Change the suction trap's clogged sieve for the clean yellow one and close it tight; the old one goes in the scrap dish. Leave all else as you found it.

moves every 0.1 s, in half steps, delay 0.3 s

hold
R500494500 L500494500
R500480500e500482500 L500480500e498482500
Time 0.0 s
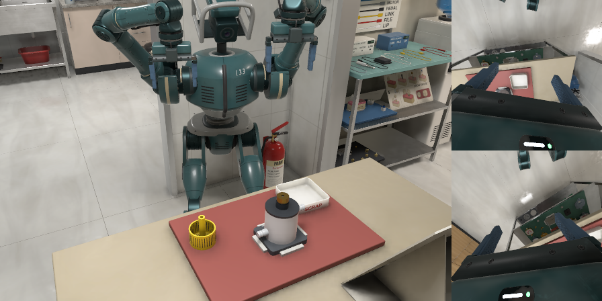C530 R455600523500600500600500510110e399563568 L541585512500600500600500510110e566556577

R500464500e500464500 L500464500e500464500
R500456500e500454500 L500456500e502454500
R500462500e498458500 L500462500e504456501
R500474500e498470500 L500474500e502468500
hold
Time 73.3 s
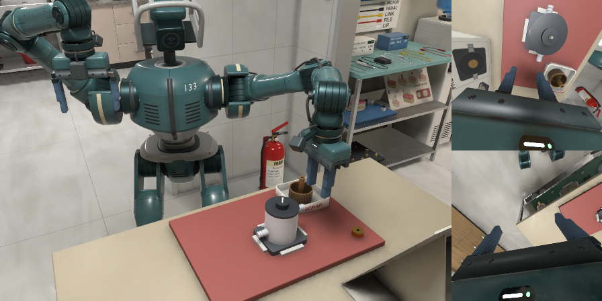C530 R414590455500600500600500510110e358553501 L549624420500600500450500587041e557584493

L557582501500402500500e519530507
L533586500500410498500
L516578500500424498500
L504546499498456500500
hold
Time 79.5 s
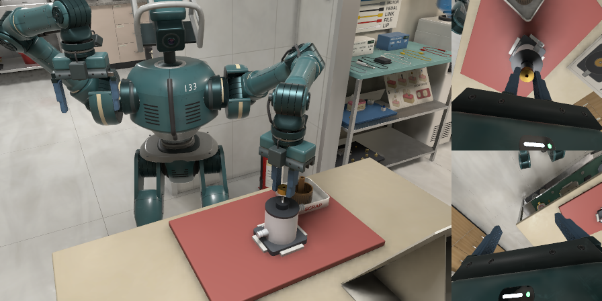C530 R414590455500600500600500510110e358553501 L527625420500600500574500433027e547573492

L500514500
L500516500
L500518500
hold
L501504502
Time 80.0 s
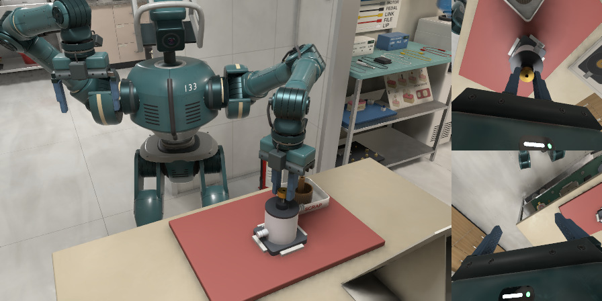C530 R414590455500600500600500510110e358553501 L527627420500600500574500433027e547573492

hold
hold
L501502502
L501504502
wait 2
L503504503500550498500
L503504503500600498500
L503504503500620500500
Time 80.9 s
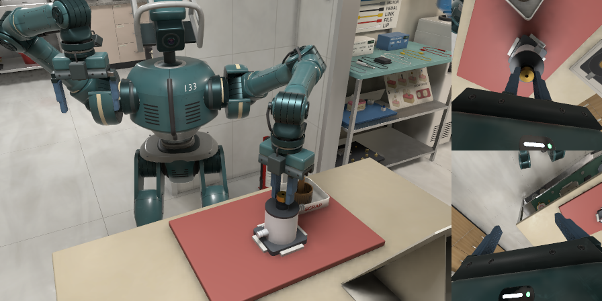C530 R414590455500600500600500510110e358553501 L527630419500600500574500433027e548574491

L503504503500620500500
L503504503500624498500
L503504503500624498500e507510497
L504504501500622500500
L504504501500622500500
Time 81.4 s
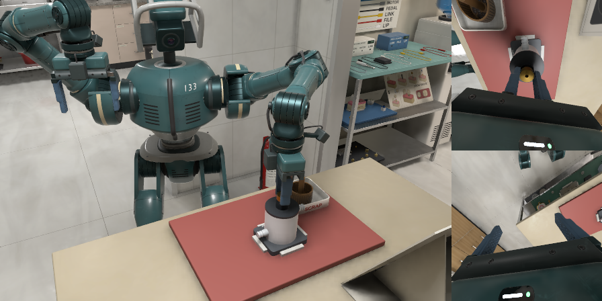C530 R414590455500600500600500510110e358553501 L527630420500600500504500400027e550578491

L502504500500622500500
L502504500500622500500
L502504500498622500500
L502504500498622500500e506508499
L502504500500622500500
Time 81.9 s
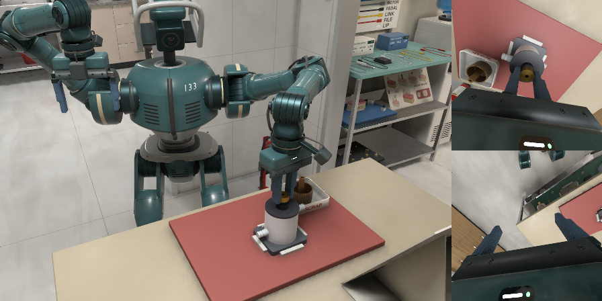C530 R414590455500600500600500510110e358553501 L527630420500600500411500454027e552581490

L502504500500622500500
L502504500500622500500
L500504500500624498500
L500504500500622500500e502508499
L500504502500622500500
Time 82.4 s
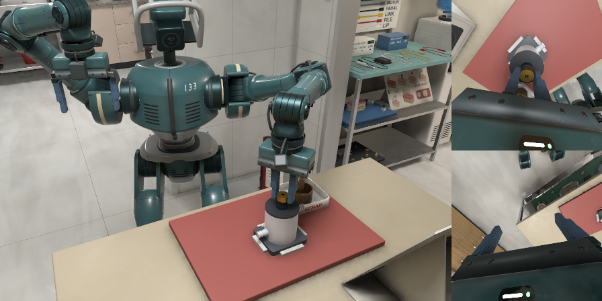C530 R414590455500600500600500510110e358553501 L527630420500600500419500559027e553584489

L500504502500624500500
L500504502500622500500
L500504502500622500500
L500504502500624500500e502506500
L500506502500624500500
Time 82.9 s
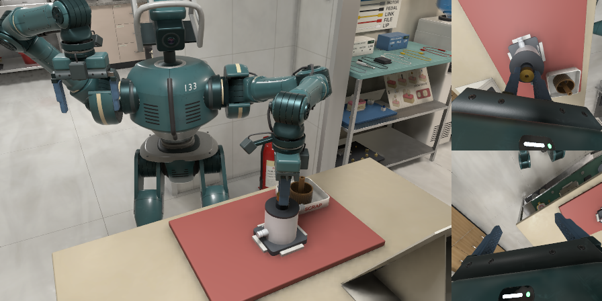C530 R414590455500600500600500510110e358553501 L527630420500600500519500598027e554587489

L501504502500614500500
L501504504500572500500
L501504504500528500500
hold
hold
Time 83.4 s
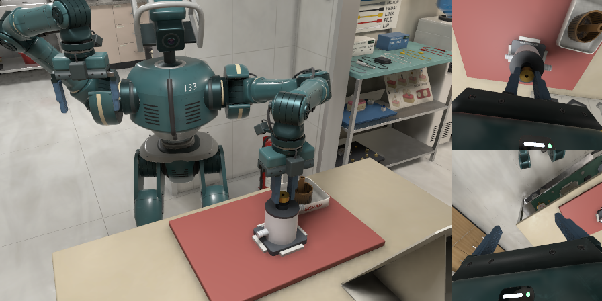C530 R414590455500600500600500509110e358553501 L527630419500600500596500528027e554589488

L501506502502450500510
L501504502502400500500
L500502502502380500500e498488501
L500498500500380500500
L500498500500378500500
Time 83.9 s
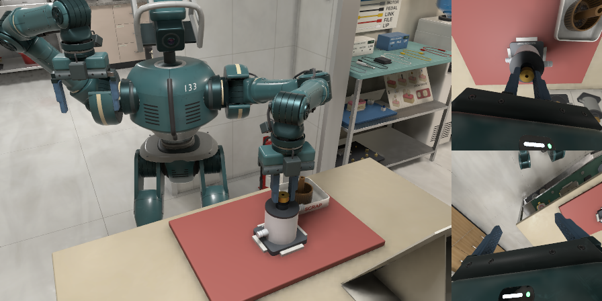C530 R414590455500600500600500510110e358553501 L527630420500600500596500529031e554589488

L500500500500380500500
L500498498500378500500
L500498498500380500500e495486503
L500500500500380500500
L500500500500378500500
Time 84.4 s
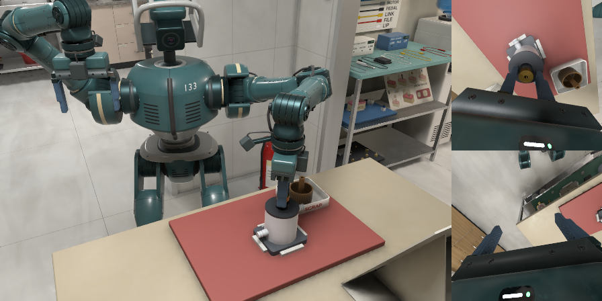C530 R414590455500600500600500510110e358553501 L527630420500600500515500599037e554587489

L498500500500378500500
L498498500500380500500
L500500500500380500500e495484505
L500500500498378500500
L500498500500380500500
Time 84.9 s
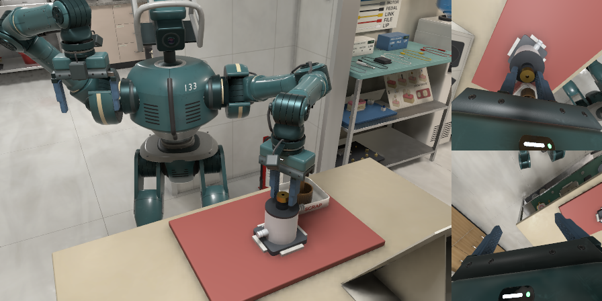C530 R414590455500600500600500510110e358553501 L527630420500600500418500557037e553584489

L500498500500380500500
L502500500500378500500
L500500500500380500500
L500500500500378500500e491482504
L500498500500380500500
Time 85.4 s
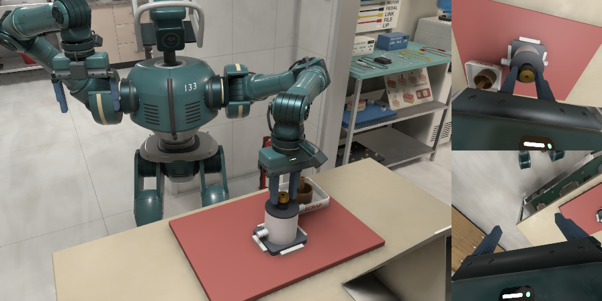C530 R414590455500600500600500510110e358553501 L527630420500600500413500450037e552581490

L500498500500378500500
L500500498500378500500
L500500500500380500500
L500500500500390500463
L500500500500430500500
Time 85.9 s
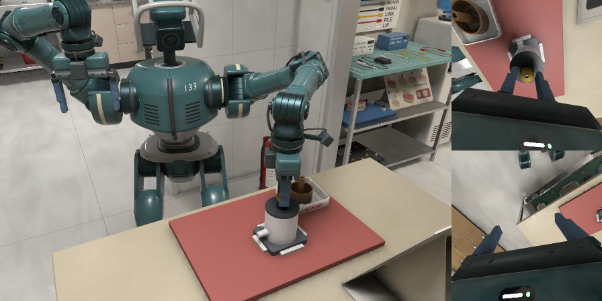C530 R414590455500600500600500510110e358553501 L527630420500600500507500400037e550577491

L500500500500480500500
L500500498500544500500e500500500
L500500498500594500500
L500500500500618500500
L500500500500622500500
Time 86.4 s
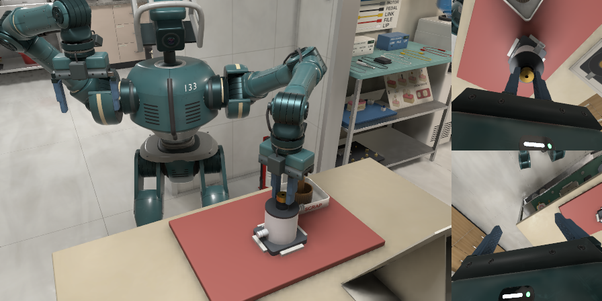C530 R414590455500600500600500510110e358553501 L527630420500600500573500432027e548575491

L500500500500622500500
L500500500500622500500
L500500500500620500500
L500500500500622500500e502508499
L500500500500620500500
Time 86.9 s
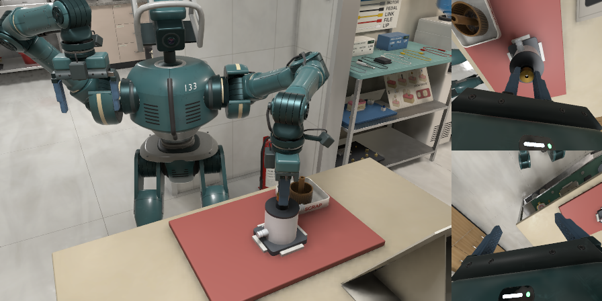C530 R414590455500600500600500510110e358553501 L527630420500600500481500402027e550579490

L500500500500620500500
L502500500500620500500
L502500500500622500500
L502500500500622500500
L502500500500620500500e502506499
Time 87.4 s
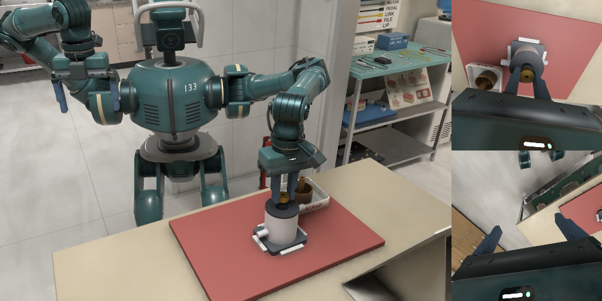C530 R414590455500600500600500510110e358553501 L527630419500600500403500474027e552582490

L502500500500620500500
L502500500500620500500
L502500500500622500500
L502500500498622500500
L502500500498622500500e504504501
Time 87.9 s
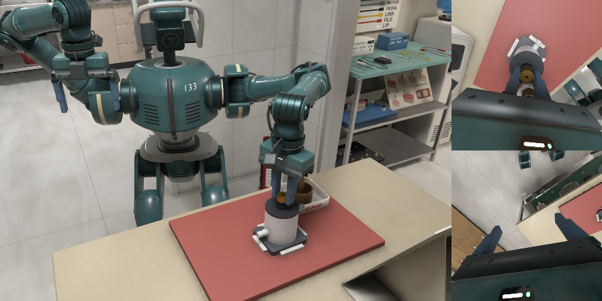C530 R414590455500600500600500510110e358553501 L527630419500600500435500576027e553585489

L502500500500622500500
L502500500500622500500
L502500500498620500500
L502500500500620500500
L502500500500614500500
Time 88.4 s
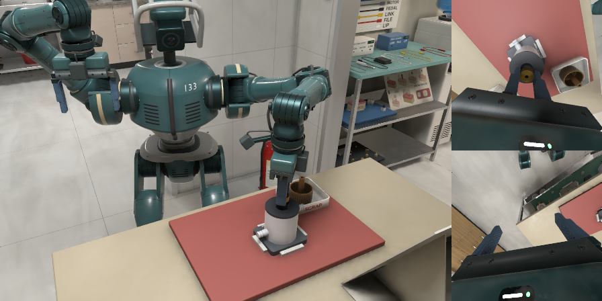C530 R414590455500600500600500510110e358553501 L527630420500600500541500591027e553587488

L502500499500572500500e498496500
hold
hold
hold
L502500500498450500510
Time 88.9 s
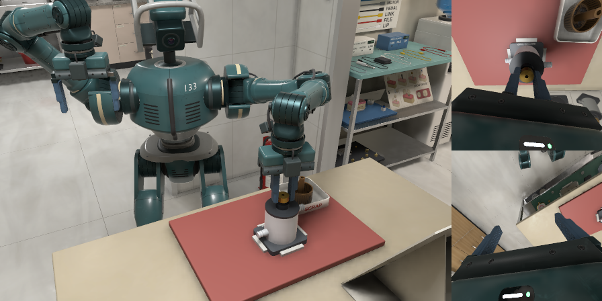C530 R414590455500600500600500510110e358553501 L527630420500600501598500517027e554589488

L502500500498400500500
L500500500500378500500
L498500500502378500500
L498500500500378500500
L500500500500378500500
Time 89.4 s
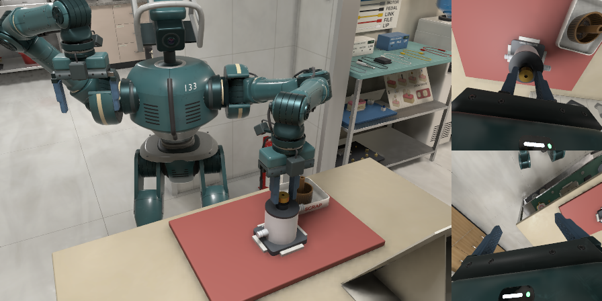C530 R414590455500600500600500510110e358553501 L527630420500600500587500549037e554588488

L500500500500380500500e497486503
L500500500500378500500
L498500500500380500500
L500500500500378500500
L500500500500378500500
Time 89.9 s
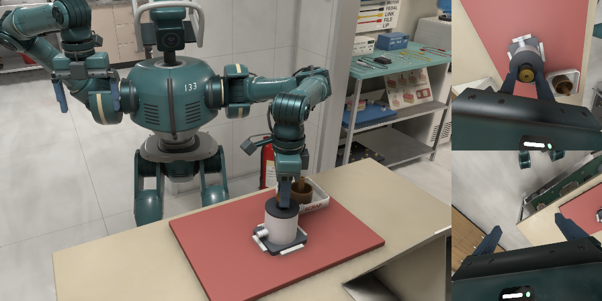C530 R414590455500600500600500510110e358553501 L527630420500600500493500600037e553586489

L500500500500380500500e497486505
L498500500500380500500
L500500500498378500500
L500500500500378500500
L502500500500380500500
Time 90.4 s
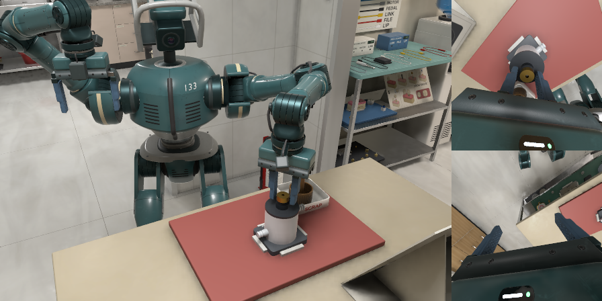C530 R414590455500600500600500510110e358553501 L527630420500600501407500537037e553584489

L500500500500380500500e493484504
L500500500500378500500
L500498500500378500500
L500498500500380500500
L500500500500378500500
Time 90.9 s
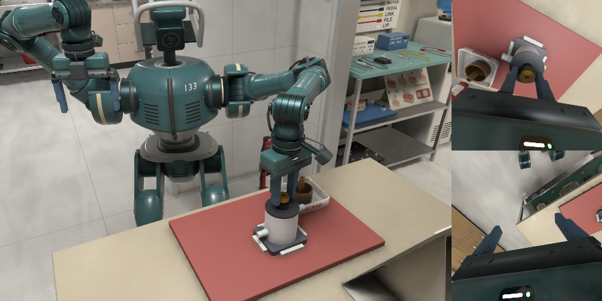C530 R414590455500600500600500509110e358553501 L527630420500600500426500432037e552581490

L500500500500380500500e489482504
L500500500500380500500
L500500500500390500463
L500500500500430502500
L500500500500480500500
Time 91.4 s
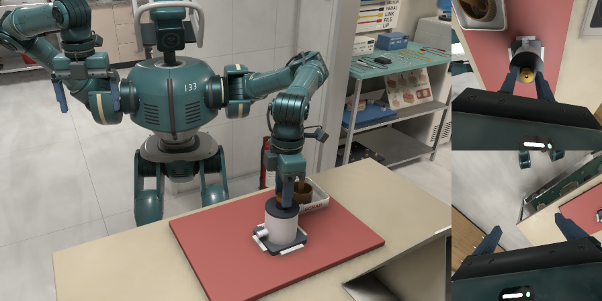C530 R414590455500600500600500510110e358553501 L527630420500600500529500404037e550577491

L500500500500544500500
L500500498500594500500
L500500500500618500500
L500500500500620500500
L500500500500620500500e505508497
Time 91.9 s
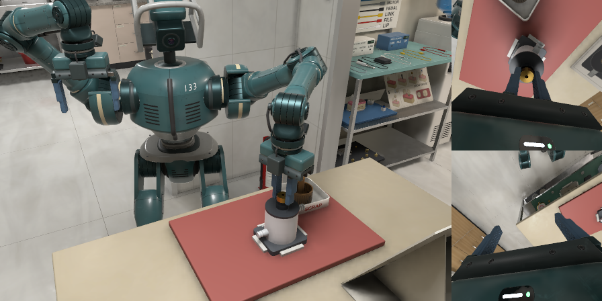C530 R414590455500600500600500510110e358553501 L527630420500600500564500423025e549576491

L500500500500622500500
L500500500500620500500
L500500500500622500500
L500500500500622500500
L500500500500620500500
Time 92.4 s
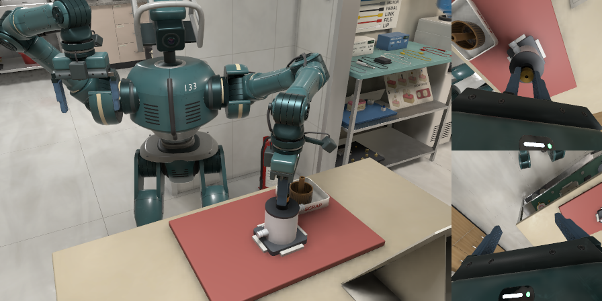C530 R414590455500600500600500510110e358553501 L527630420500600500460500408025e551579490

L502500500500622500500e504508499
L502500500500622500500
L502500500500620500500
L502500500500622500500
L502500500500620500500
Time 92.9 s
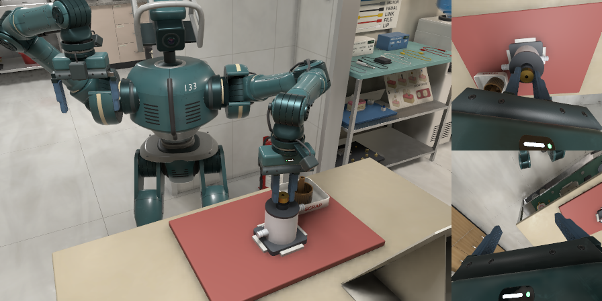C530 R414590455500600500600500510110e358553501 L527630419500600500400500497025e552583489

L502500500500622500500e502506500
L502500500500622500500
L502500500500620500500
L502500500500620500500
L502500500500622500500
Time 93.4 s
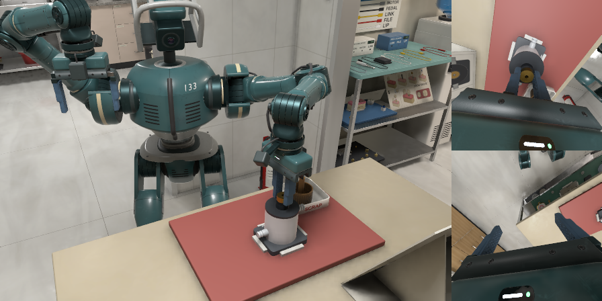C530 R414590455500600500600500509110e358553501 L527630419500600500454500589025e553586489

L502500500500622500500e502504500
L502500499500620500500
L502500499500620500500
L502500499500614500500
L502500499500572500500
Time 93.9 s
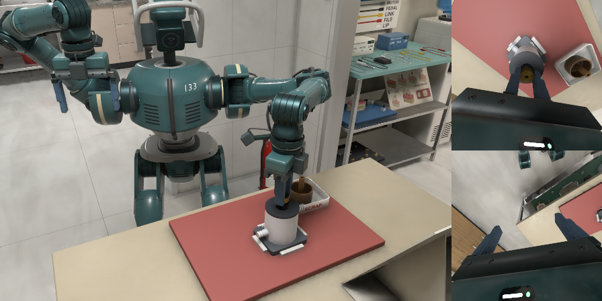C530 R414590455500600500600500510110e358553501 L527630420500600500560500580025e554588488

L502500499500526500500
hold
hold
L502500499500448500512
L502500499500398500500e499488504
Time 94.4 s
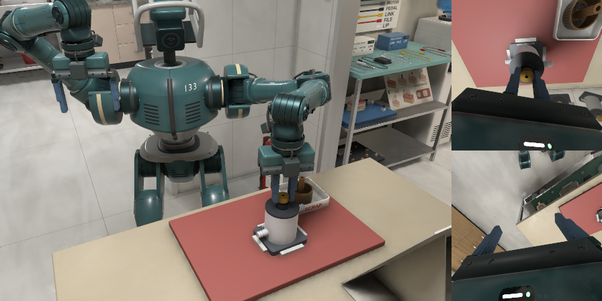C530 R414590455500600500600500510110e358553501 L527630420500600500599500516025e554590488

L500500500500378502500
L498500501500378502500
L500502500500380500500
L500500500500378500500
L498498500500378500500e495486503
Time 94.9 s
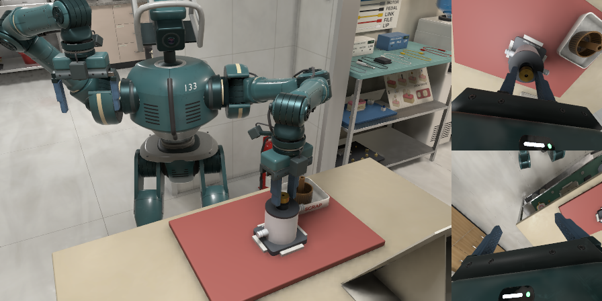C530 R414590455500600500600500510110e358553501 L527630419500600500573500568037e554588488

L500500500500378500500
L500500500500378500500
L500500500500380500500
L500498500500380500500
L500500500500378500500e495486503
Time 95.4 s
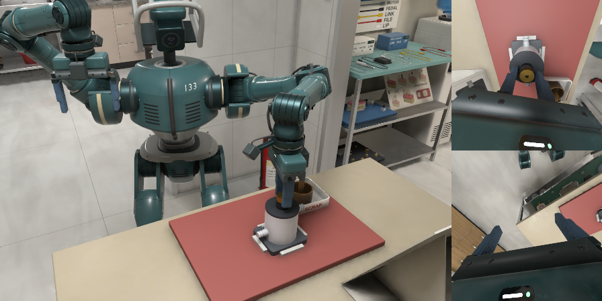C530 R414590455500600500600500509110e358553501 L527630420500600500471500596037e553586489

L498500500500378502500
L500500500500378500500
L500500500500380500500
L500500500500380500500
L500500500500380500500e493484504
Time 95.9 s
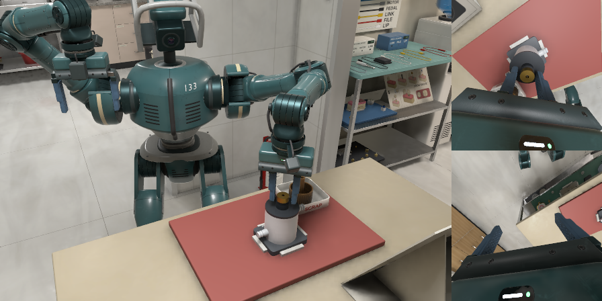C530 R414590455500600500600500510110e358553501 L527630420500600500401500515037e552583489

L500500500500378500500
L500500500500378500500
L500500500500378500500
L500500500500380500500
L500500500500380500500e491482504
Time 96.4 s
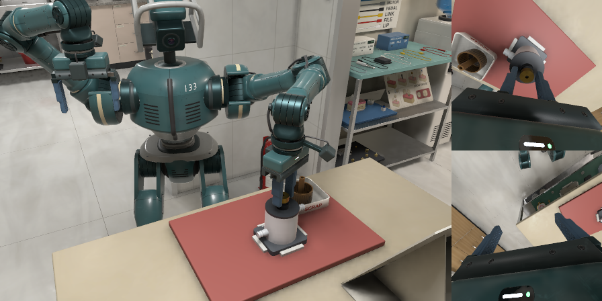C530 R414590455500600500600500509110e358553501 L527630419500600500443500418037e551580490

L500498500500382500500
L500498500500390500463
L500500500500430500500
L500502500500480500500
L500502498500544500500
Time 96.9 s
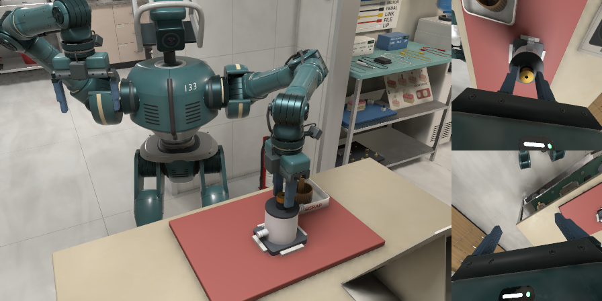C530 R414590455500600500600500510110e358553501 L527630420500600500550500413037e549576491

L500502500500594500500
L500502500500616500500
L500502500500622500500
L500502500500622500500e505510497
L500502500500622500500
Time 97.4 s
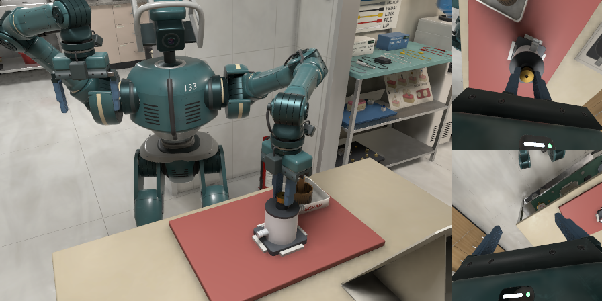C530 R414590455500600500600500510110e358553501 L527630420500600500547500412026e549577491

L500502500500622500500
L500502500500620500500
L500502500500620500500
L502502500500622500500
L502502500500622500500e504508499
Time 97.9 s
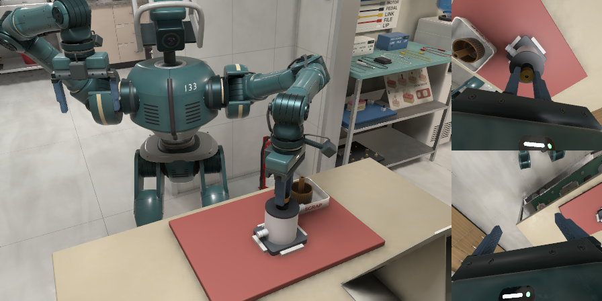C530 R414590455500600500600500510110e358553501 L527630420500600500440500420026e551580490

L502502500500622500500
L500502500500622500500
L502502500500622500500
L502502500500620500500
L502502500498622500500e504506499
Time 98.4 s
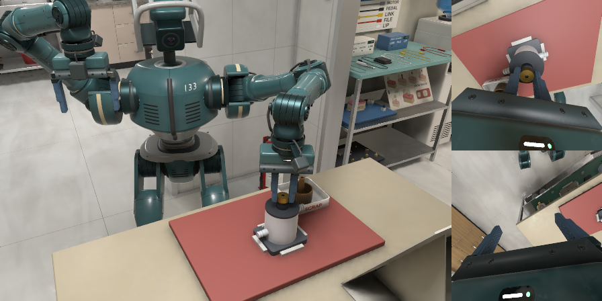C530 R414590455500600500600500510110e358553501 L527630419500600500402500519026e552583489

L502502500498622500500
L502502500500622500500
L502502500500622500500
L502502500500620500500
L502502500500620500500
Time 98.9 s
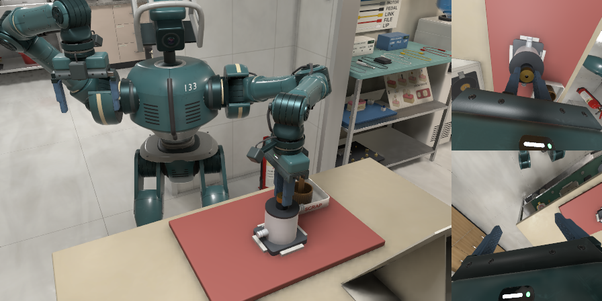C530 R414590455500600500600500510110e358553501 L527630420500600500474500597026e553586489

L502502500500620500500e500500500
L502502500498620500500
L502502500498614500500
L502502500500570500500
L502502500500526500500
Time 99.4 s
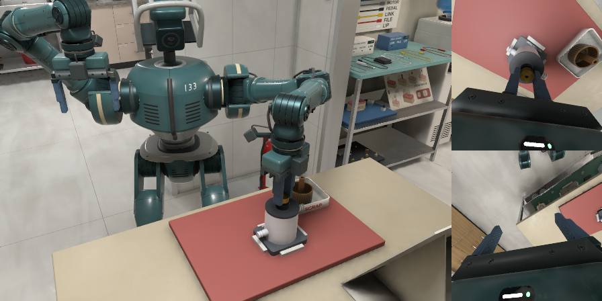C530 R414590455500600500600500510110e358553501 L527630420500600500576500565026e554589488

hold
hold
L502502500502450500510
L500502500502400500500
L499500498500378500500
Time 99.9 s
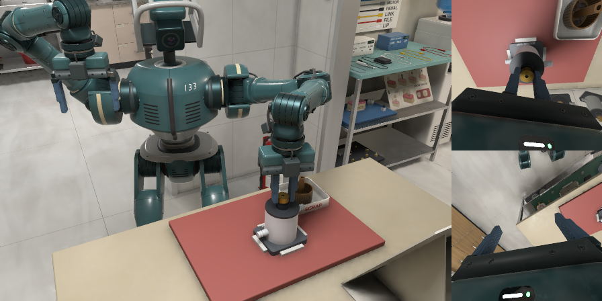C530 R414590455500600500600500509110e358553501 L527630420500600500599500516026e554589488

L498498500498380500500
L500498500500380500500e499486506
L500500500500380500500
L500500500500378500500
L500500500500380500500
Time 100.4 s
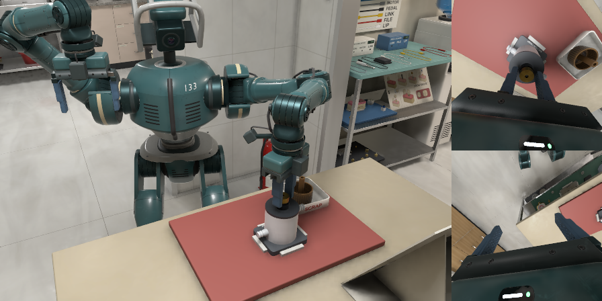C530 R414590455500600500600500510110e358553501 L527631419500600500557500582036e554589488

L500500500500378500500
L500500500500378500500e497486505
L500500500500378500500
L500498500500380500500
L500500500500380500500
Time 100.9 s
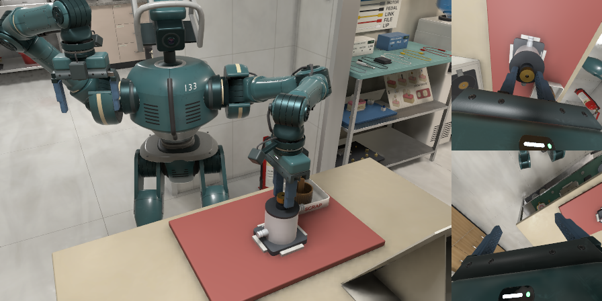C530 R414590455500600500600500510110e358553501 L527631420500600500451500587036e553586489

L500500500500378500500
L498500500500378500500
L498500500500378500500e495484505
L500500500500378500500
L502498500500380500500
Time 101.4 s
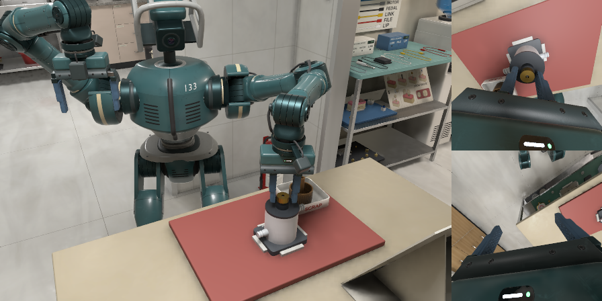C530 R414590455500600500600500510110e358553501 L527631420500600500400500493036e552583489

L500500500500378500500
L500500500500378500500
L500500500500380500500e491482504
L500500500500378500500
L500500500500380500500
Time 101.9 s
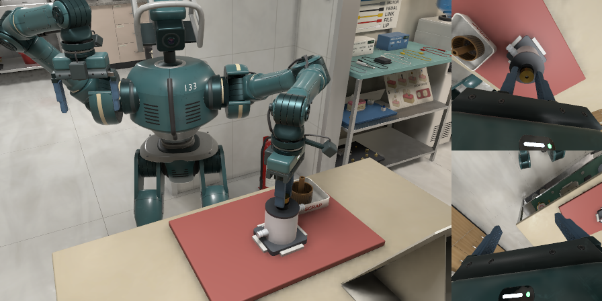C530 R414590455500600500600500510110e358553501 L527631419500600500464500407036e551580490

L500500500500388500463
L500500500500428500500
hold
hold
hold
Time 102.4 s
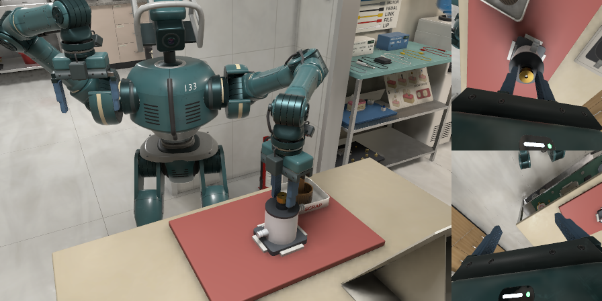C530 R414590455500600500600500510110e358553501 L527631419500600500566500425035e549576491

hold
L500500498500546500500
L500500498500592500500
L500500500500610500500
L500500500500614500500e505510497
L500500500500614500500
